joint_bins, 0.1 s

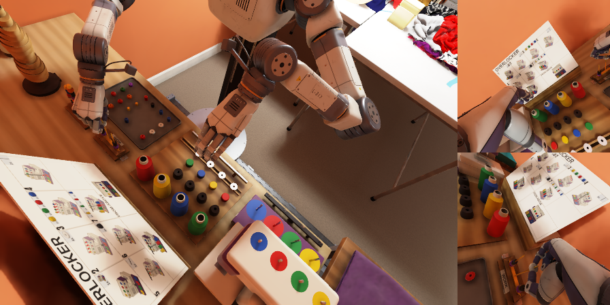R joints 53 22 -61 80 49 -58 9, 633 -34 884, 0 0 -100, 77 64 0, 6, tips 18 32 106, 18 61 108, 6 43 67, -10 42 60, -22 41 55. L joints 43 62 -30 126 55 -90 45, 500 290 1074, 0 0 -100, -100 0 0, 96, tips 15 12 123, 21 -106 124, 4 -106 125, -13 -107 122, -28 -104 102. Torso joints 745. Base. Camera 790 448 1550, -50 -19 -85, -65 73 22

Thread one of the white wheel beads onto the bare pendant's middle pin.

125 126 127 124 126 133 126 8 128 128 128 128 128 128 128 128 128 128 128 128 128 128 128 128 128 128 128 128 128 128 255 128 128 128 128 128 128 128 128 128 128 128 128 128 128 128 128 128 128 128
